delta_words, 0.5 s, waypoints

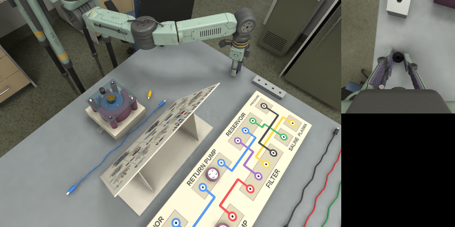R 313 759 640, 14 99 -7, -47 0 -88, 26. Base. Camera 783, 2 88 47, 100 -3 0

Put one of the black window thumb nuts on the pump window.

R left 4 up 19 away 1 close 26 B500500500
